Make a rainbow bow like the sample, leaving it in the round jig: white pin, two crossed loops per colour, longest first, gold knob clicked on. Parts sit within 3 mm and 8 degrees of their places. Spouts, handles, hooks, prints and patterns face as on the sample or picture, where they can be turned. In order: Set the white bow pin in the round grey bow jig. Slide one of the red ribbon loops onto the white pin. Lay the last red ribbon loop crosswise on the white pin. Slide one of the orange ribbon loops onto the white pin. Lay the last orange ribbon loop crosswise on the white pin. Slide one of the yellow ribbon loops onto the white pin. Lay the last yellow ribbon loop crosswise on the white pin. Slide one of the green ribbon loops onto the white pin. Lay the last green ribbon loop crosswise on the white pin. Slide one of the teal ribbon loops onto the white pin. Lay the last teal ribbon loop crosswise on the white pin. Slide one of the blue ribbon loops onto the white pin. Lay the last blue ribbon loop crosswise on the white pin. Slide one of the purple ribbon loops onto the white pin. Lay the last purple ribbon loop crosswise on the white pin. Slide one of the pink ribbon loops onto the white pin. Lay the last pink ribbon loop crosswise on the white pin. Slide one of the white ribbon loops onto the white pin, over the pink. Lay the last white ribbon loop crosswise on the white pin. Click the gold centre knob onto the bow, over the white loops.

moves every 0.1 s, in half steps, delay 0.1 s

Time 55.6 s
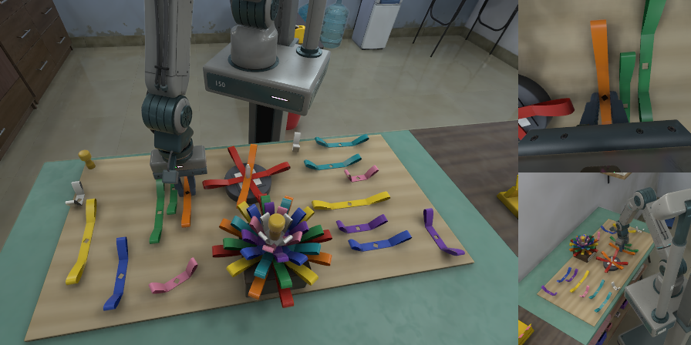C547 R460631354500600500401500484017e474498400

R513454504500532500500
R520456504500536500500
R524458505500538500500
R525460506500538500500
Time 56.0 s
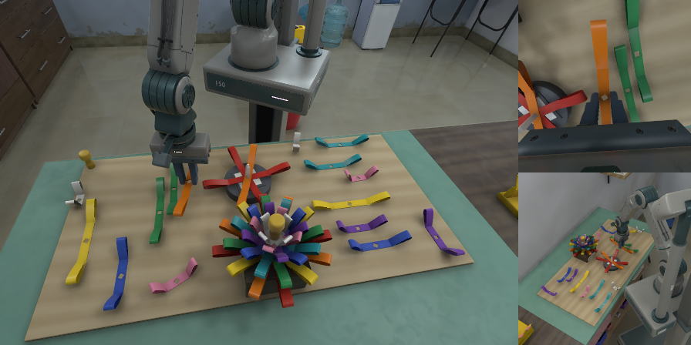C547 R463622355500600500400500509017e480492405

R527462506500538500500
R529464507502538501500
R529464507500540500500
R529464507500538500500
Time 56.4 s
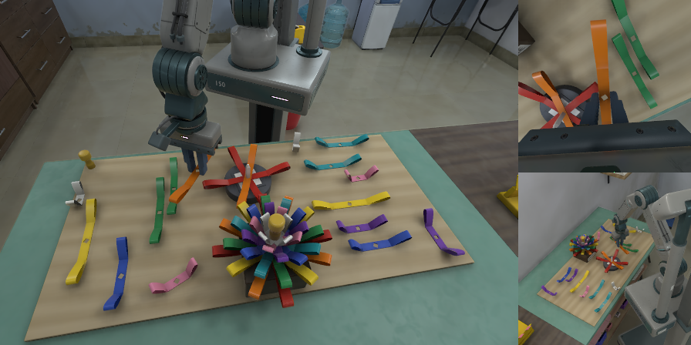C547 R469614356499600500407499537017e488486409

R531466509501538498500
R533466508501538498500
R533466508500538500500
R533466508500538500500
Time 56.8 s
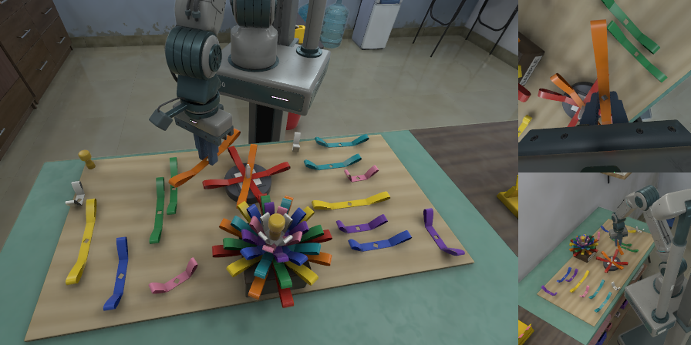C547 R475607357500600500419500558017e493483413

R533468508500538500500
R533470508500538500500
R537472509502538501500
R539476508500538500500
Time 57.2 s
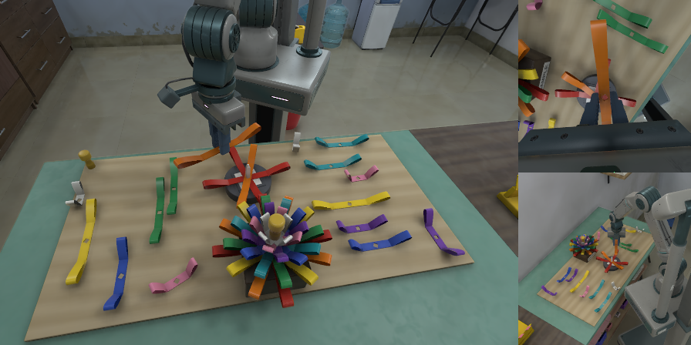C547 R484600359499600500441499581017e500478420

R541482508500538500500
R541496510501538498500
R539512510501538498500
R531530507500538500500
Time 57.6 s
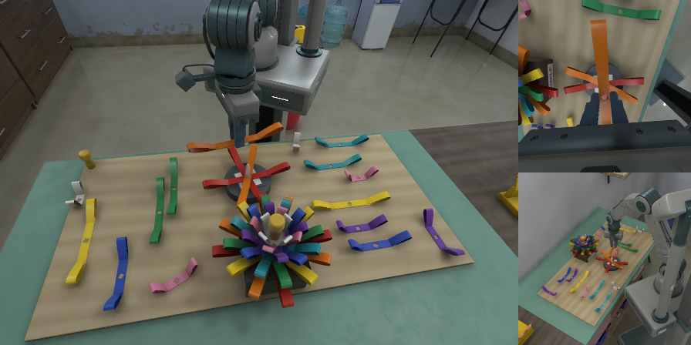C547 R491598361500600500463500593017e504477423

R522540504500538500500
R514544502500538500500
R508546502500538500500
R504546501500540500500
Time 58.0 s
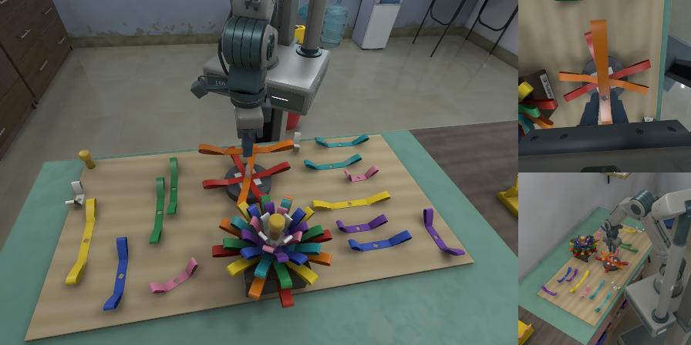C547 R496606362500600500490500600017e509480419

R502544501500536500500
R500528500500522500500
hold
hold
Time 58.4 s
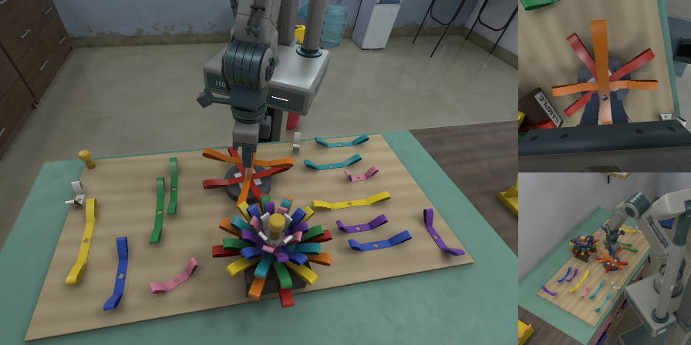C547 R496614362499600501511499599017e511484413

hold
R500506500
R502510501
R502516501
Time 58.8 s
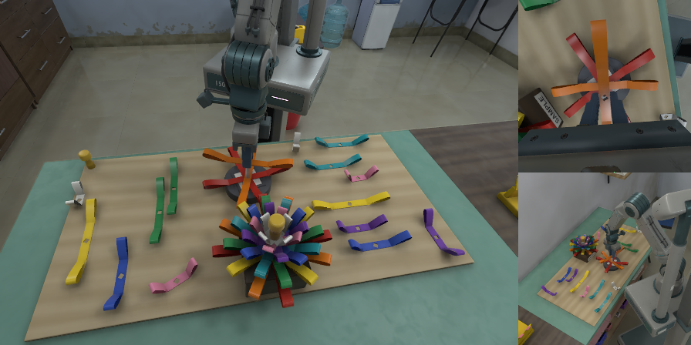C547 R496615362499600500511500599017e511485412

R500522500
R498528499
R500532500
R500536500
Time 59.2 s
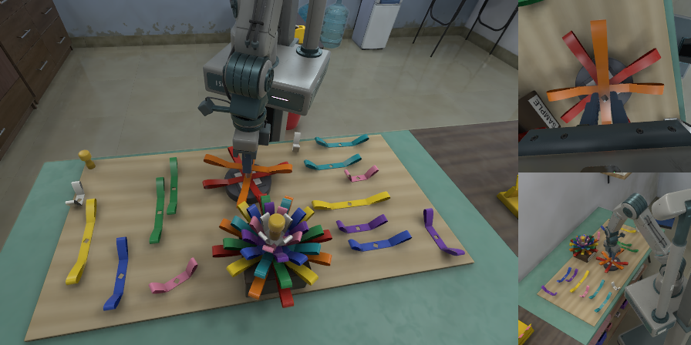C547 R496620362500600501511500599017e511487409

R500534500
R500526500
R500516500498500499510
R500508500500500500505
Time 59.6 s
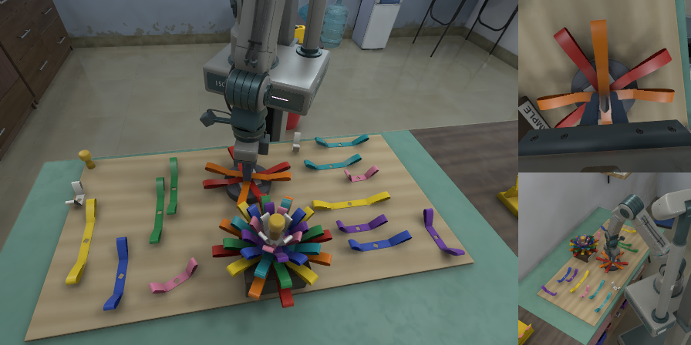C547 R496626362500600500511500599017e510491404

hold
hold
hold
hold
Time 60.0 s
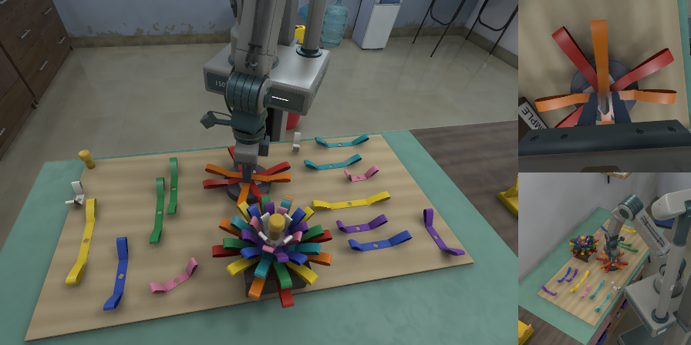C547 R496627362499600501511499599022e511491404

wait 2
R500476500
R502454501
R520440498498498499500
R542442492500496500500
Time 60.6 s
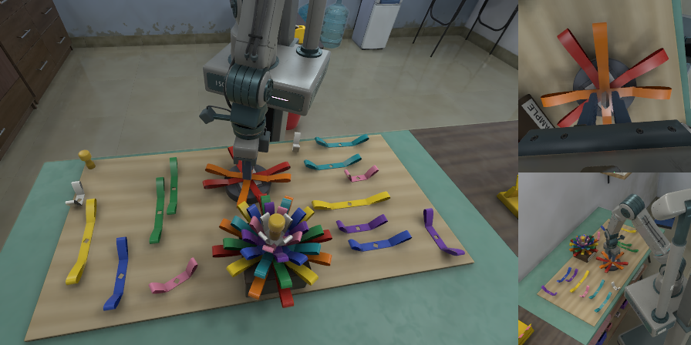C547 R496620362500600500511500599022e512487409

R572466484500492500500
R594494480500488500500
R604512480500488500500
R607514478500488500503
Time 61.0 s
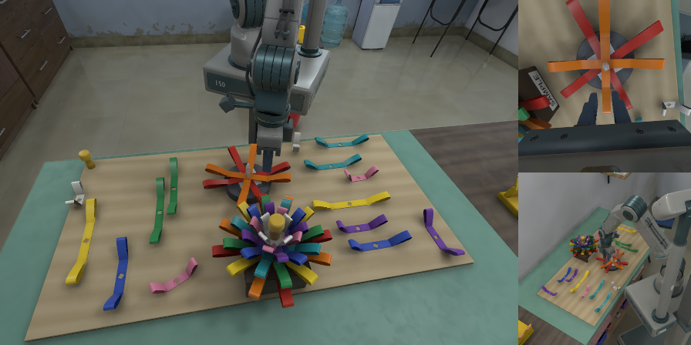C547 R510615359500600500506500600022e518486413

R607516478500488500500
R605518478500488500500
R605520478500488500500
R603518479500488500500
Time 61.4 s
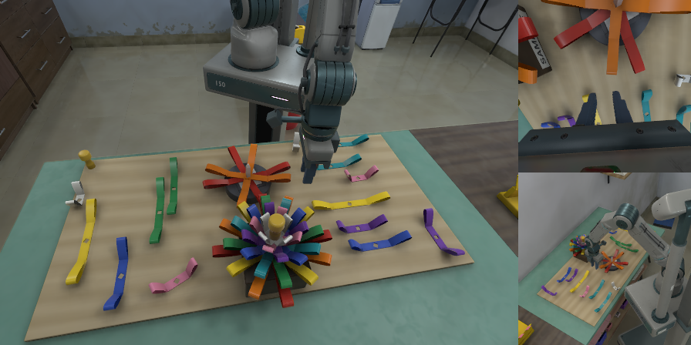C547 R532618354499600500497500600025e530491411

R594518479498488499500
R583518481499488498500
R565518486501488498500
R544516493500488500500
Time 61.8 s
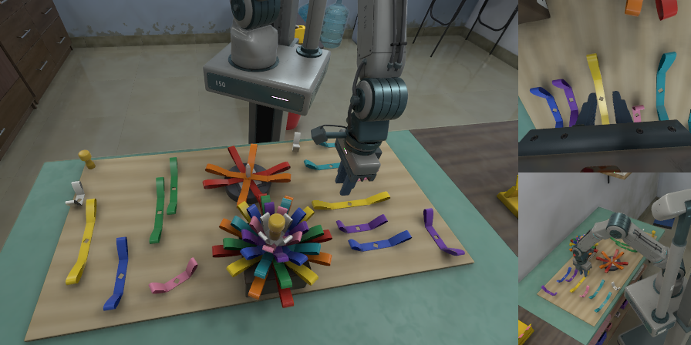C547 R555623350499600500487500599025e542500409

R522510496
hold
hold
hold
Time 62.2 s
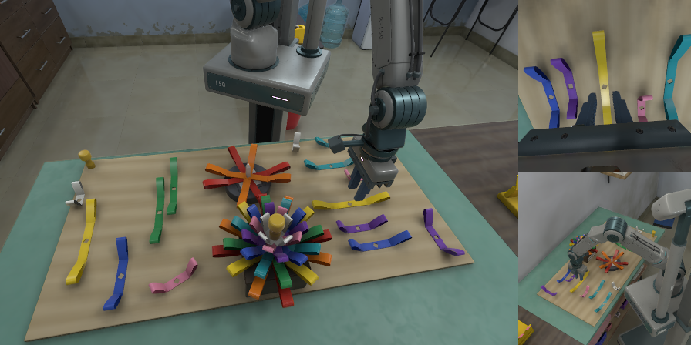C547 R559624349499600500483500598025e544502408

R498520499
R498538499
R498546499
R500540500
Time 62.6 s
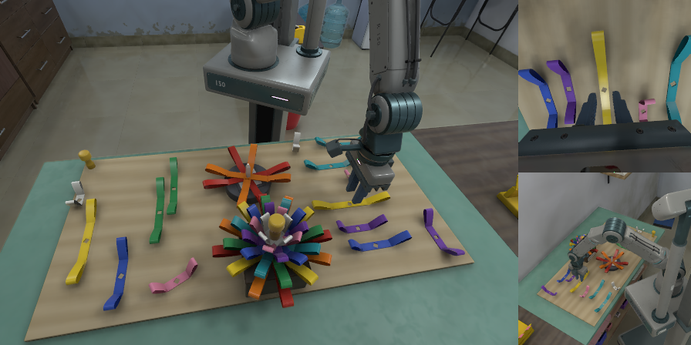C547 R559630349499600500483500599025e545505406

R500530500
R498518499
R498508499500498500500
hold
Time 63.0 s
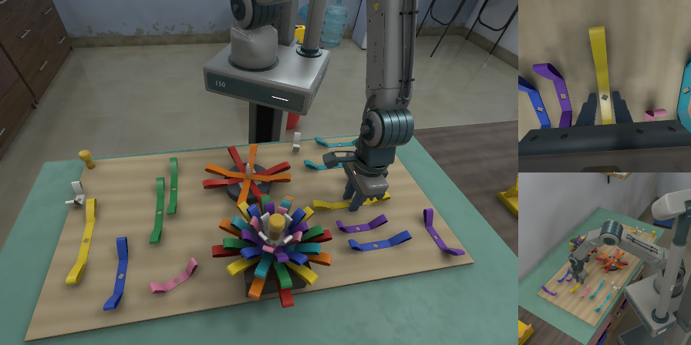C547 R558635349499600500483500599025e545508404

hold
R500500500500500500487
hold
hold
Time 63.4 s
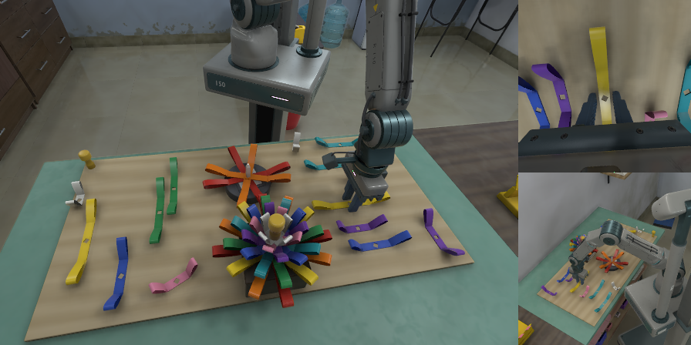C547 R558635349499600500482500598018e545508403

hold
hold
hold
R491484501500494500500
R480468504500488500500
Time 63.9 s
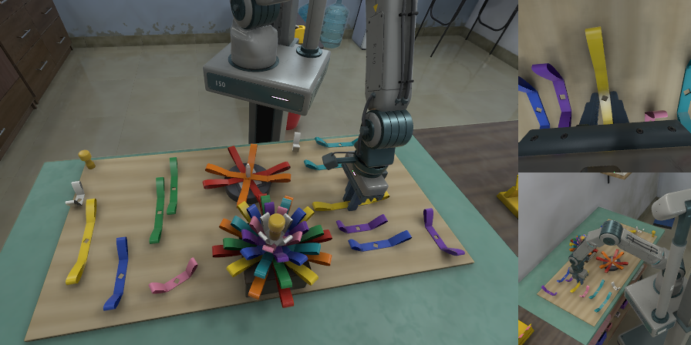C547 R558635349499600500481500598018e545508403

R453458511501480498500
R428458516500476500500
R411460517500474500500
R406462520500472500500
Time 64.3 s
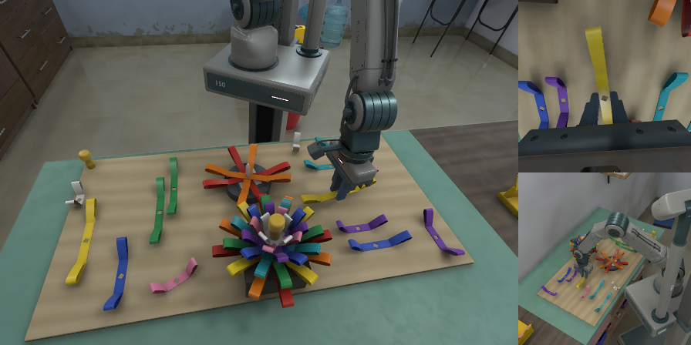C547 R547627351500600500467500594018e538500406

R404466521502472501500
R404466521502474501500
R404468519500474500500
R404468519500474500500
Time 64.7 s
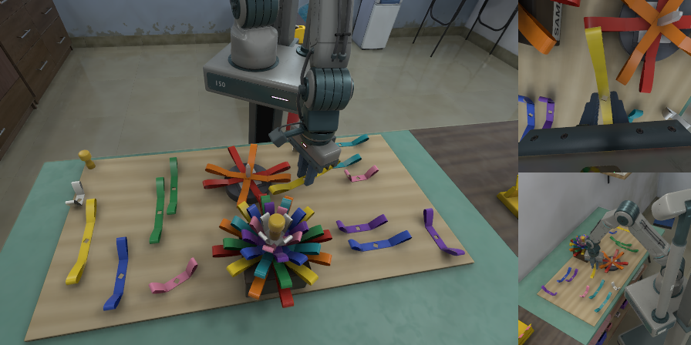C547 R527619355500600500449500586018e523491408

R404470521500472500500
R406472521500474500500
R413480519499474502500
R424488517501474502500
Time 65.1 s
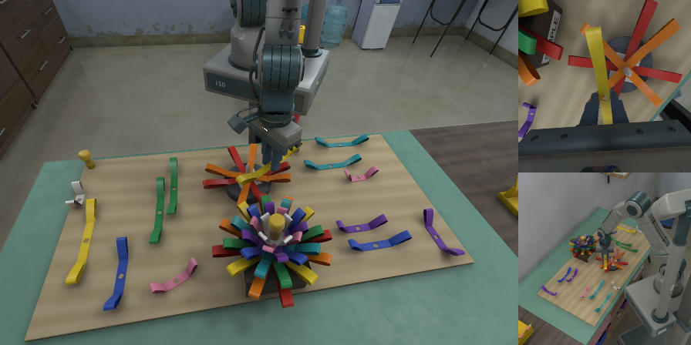C547 R507613360500600500433500574018e509484412

R445502510502472501500
R462512507500474500500
R482512505500484500500
R496504501
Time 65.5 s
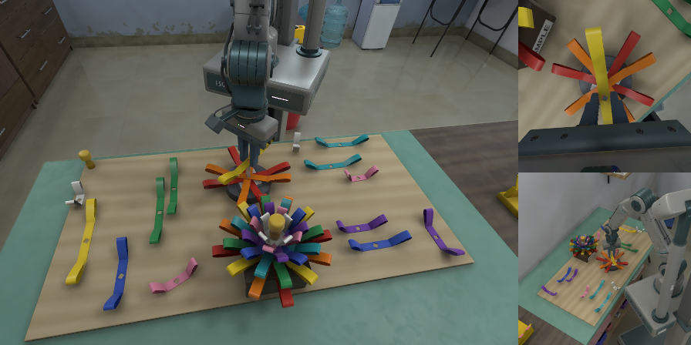C547 R496614362500600500420500560018e501483413

hold
hold
R500506500500502500500
R500512500500504500500
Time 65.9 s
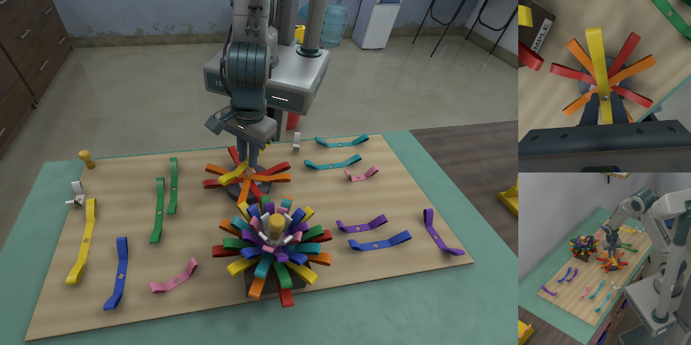C547 R496614362500600500420500560018e501483413

R500516500500504500500
R500520500
R500526500
R500532500
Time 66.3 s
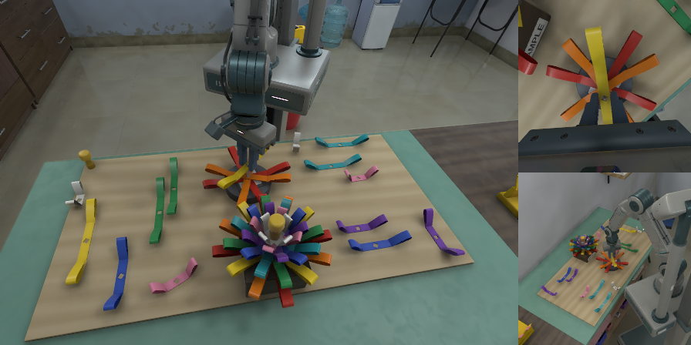C547 R496618362500600500421500561018e501485410

R500534500
R498532499
R498524501
R500516500500500500510
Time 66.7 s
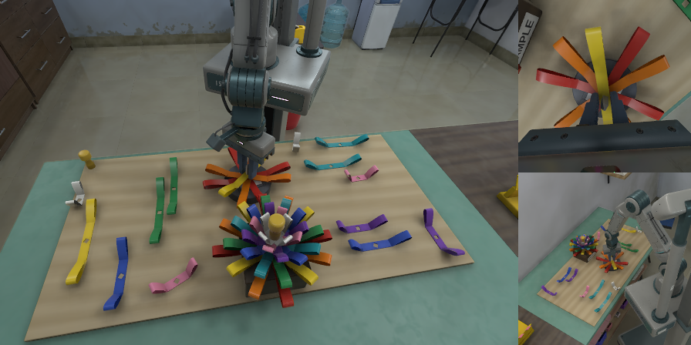C547 R496625362500600501421500561018e501489406

R500508500500500500505
R500502500
hold
hold
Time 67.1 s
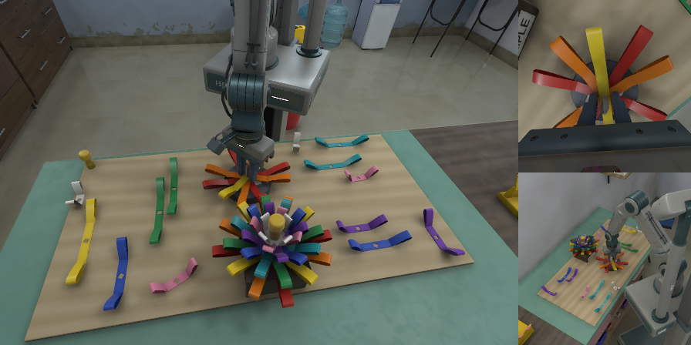C547 R496626362500600500421500561023e500490404

hold
R500478500
R498454499
R489434497500496500500
R472428487500490500500
